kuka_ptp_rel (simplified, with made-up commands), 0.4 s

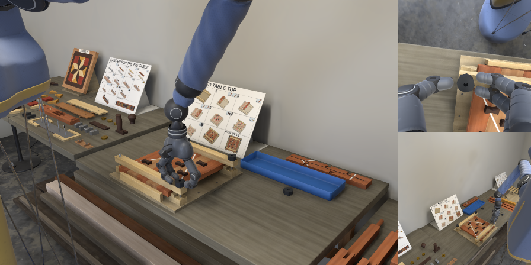R joints 42 95 -98 129 -40 -28 42, 256 -557 89, 0 0 -100, 37 93 0, 42, tips 0 -33 158, 15 31 160, -15 32 160. Torso joints 897. Base. Camera -776 -993 724, 88 31 -37, 32 -95 -2

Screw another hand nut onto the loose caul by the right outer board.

PTP_REL {A1 -2.27, A2 0.06, A3 2.12, A4 0.02, A5 0.43, A6 -0.17, A7 -40.58}
